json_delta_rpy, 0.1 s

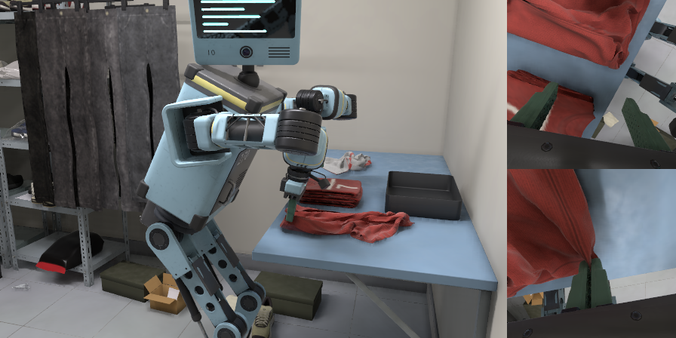R 279 -115 871, -17 0 -99, 2 -100 0, 3. L 294 83 994, 1 -1 -100, -98 -18 0, 81. Base. Camera 567 -1427 1361, -29 93 -25, 96 29 0

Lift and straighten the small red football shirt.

{"right": {"position": {"x": 1.8, "y": -6.8, "z": 2.2}, "rotation": {"roll": 0.8, "pitch": 0.2, "yaw": -0.4}, "grip": 0.00}}
